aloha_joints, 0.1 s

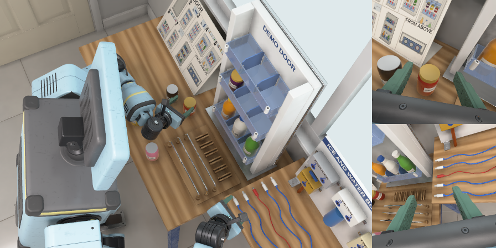R joints 98 60 -79 121 65 -49 44, 533 -176 307, 58 47 -66, 47 -86 -21, 65. L joints 50 48 -71 123 -23 -107 101, 449 327 137, 70 60 -37, 65 -76 0, 74. Torso joints 461. Base. Camera 253 -499 1712, 11 42 -90, 98 -18 4
[0.872, 0.835, -1.236, 2.145, -0.393, -1.873, 1.756, 0.67, 1.716, 1.047, -1.379, 2.112, 1.130, -0.860, 0.774, 0.59, 0.461, 0.000, 0.000, 0.000]

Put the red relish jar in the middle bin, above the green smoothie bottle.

[0.864, 0.830, -1.237, 2.130, -0.400, -1.873, 1.762, 0.67, 1.715, 1.047, -1.379, 2.111, 1.130, -0.860, 0.774, 0.59, 0.461, 0.000, 0.000, 0.000]
